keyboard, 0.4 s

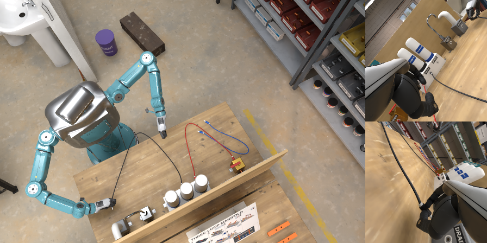R -508 1846 180, 33 94 -10, 86 -26 45, 2, tips 18 35 107, 18 58 108, 7 45 62. L -175 1718 607, 18 93 -32, -12 34 93, 14, tips 18 -27 106, 17 -67 108, 6 -43 74. Base. Camera 1897, -3 93 38, 100 3 0

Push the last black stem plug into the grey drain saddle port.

R> d26 f5 s47 x1 thumb 1 3 -3 index 1 -2 -2
